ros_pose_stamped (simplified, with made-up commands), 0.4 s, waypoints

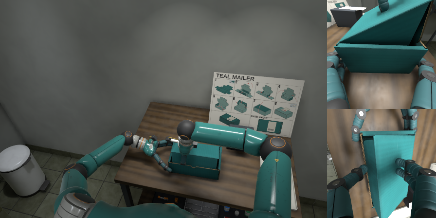R 506 31 912, 28 8 -96, 96 3 29, 57, tips 0 -37 146, 12 36 147, -12 38 147. L 541 96 837, 2 -94 -34, -100 -1 -1, 126, tips 0 81 142, 12 -82 142, -12 -79 144. Base. Camera -189 -107 1791, 72 23 -65, 26 -96 -6
right_pose: {position: {x: 0.5055, y: 0.0311, z: 0.9122}, orientation: {x: 0.685, y: 0.713, z: 0.129, w: 0.076}}
right_gripper: {position: 0.0571}
right_thumb: {thumb_x: 0.0000, thumb_y: -0.0373, thumb_z: 0.1458}
right_index: {index_x: 0.0115, index_y: 0.0361, index_z: 0.1467}
right_middle: {middle_x: -0.0115, middle_y: 0.0376, middle_z: 0.1467}
left_pose: {position: {x: 0.5414, y: 0.0963, z: 0.8373}, orientation: {x: 0.580, y: -0.576, z: 0.413, w: 0.402}}
left_gripper: {position: 0.1261}
left_thumb: {thumb_x: 0.0000, thumb_y: 0.0810, thumb_z: 0.1421}
left_index: {index_x: 0.0115, index_y: -0.0819, index_z: 0.1419}
left_middle: {middle_x: -0.0115, middle_y: -0.0786, middle_z: 0.1439}
base: {forward: 0.0000, left: 0.0000, turn_left: 0.000}

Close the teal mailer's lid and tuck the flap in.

right_pose: {position: {x: 0.4995, y: 0.0297, z: 0.9069}, orientation: {x: 0.696, y: 0.710, z: 0.079, w: 0.075}}
right_gripper: {position: 0.0558}
right_thumb: {thumb_x: 0.0000, thumb_y: -0.0373, thumb_z: 0.1459}
right_index: {index_x: 0.0115, index_y: 0.0357, index_z: 0.1468}
right_middle: {middle_x: -0.0115, middle_y: 0.0350, middle_z: 0.1465}
left_pose: {position: {x: 0.5413, y: 0.0965, z: 0.8369}, orientation: {x: 0.580, y: -0.575, z: 0.413, w: 0.402}}
left_thumb: {thumb_x: 0.0000, thumb_y: 0.0818, thumb_z: 0.1415}
left_index: {index_x: 0.0115, index_y: -0.0807, index_z: 0.1423}
left_middle: {middle_x: -0.0115, middle_y: -0.0814, middle_z: 0.1424}
base: {forward: -0.0001, left: -0.0002, turn_left: 0.000}
